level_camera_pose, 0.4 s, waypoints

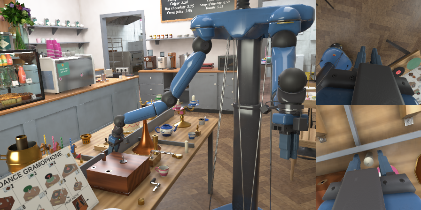R -310 642 1510, -30 94 16, 48 0 88, 48. L 376 342 729, -8 98 -19, -93 -14 -34, 18. Base. Camera 709, -1 23 97, 100 5 0
R422660628470594516548500588048 L594586432492598481407486466018 B500500500

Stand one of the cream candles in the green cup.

R422660628470594516548500588019 L594585432492598481407485466018
